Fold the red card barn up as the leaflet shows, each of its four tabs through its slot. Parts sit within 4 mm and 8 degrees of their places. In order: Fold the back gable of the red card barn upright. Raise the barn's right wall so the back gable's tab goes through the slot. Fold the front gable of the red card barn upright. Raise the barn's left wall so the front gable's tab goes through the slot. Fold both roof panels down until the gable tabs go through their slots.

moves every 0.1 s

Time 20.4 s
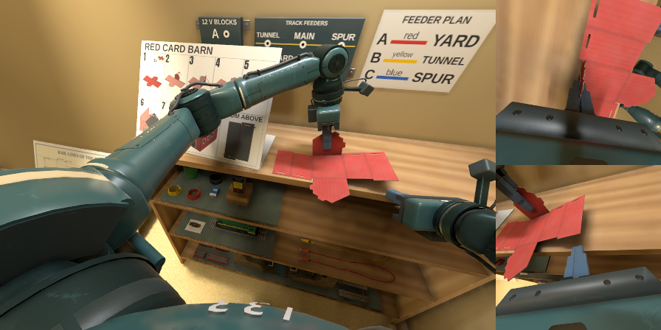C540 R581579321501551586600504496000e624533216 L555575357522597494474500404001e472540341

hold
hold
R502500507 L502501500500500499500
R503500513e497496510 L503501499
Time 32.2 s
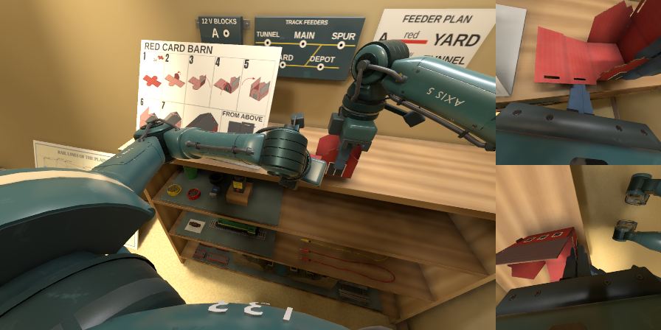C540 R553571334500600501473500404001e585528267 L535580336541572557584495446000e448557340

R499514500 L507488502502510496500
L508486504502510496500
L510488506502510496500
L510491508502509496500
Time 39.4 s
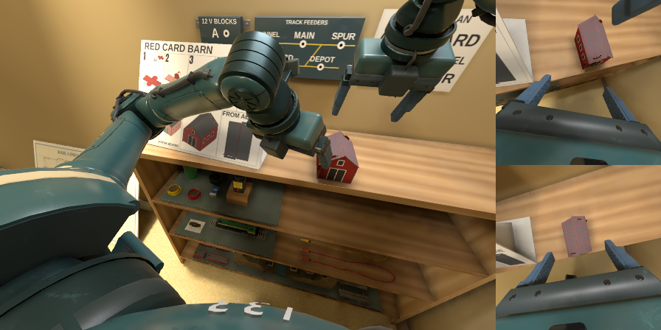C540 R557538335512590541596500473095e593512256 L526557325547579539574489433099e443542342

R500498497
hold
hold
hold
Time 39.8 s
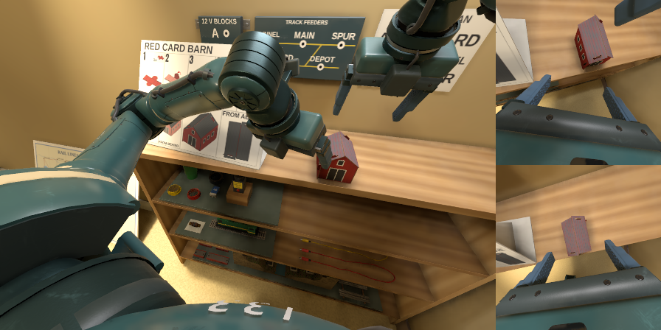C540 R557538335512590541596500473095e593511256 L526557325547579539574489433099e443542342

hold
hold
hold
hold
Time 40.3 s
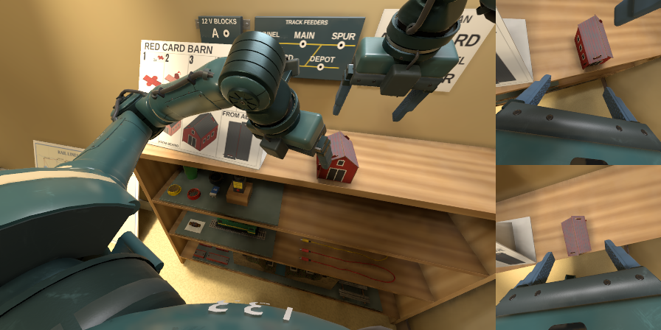C540 R557538335512590541596500473095e593511256 L526557325547579539574489433099e443542342

done
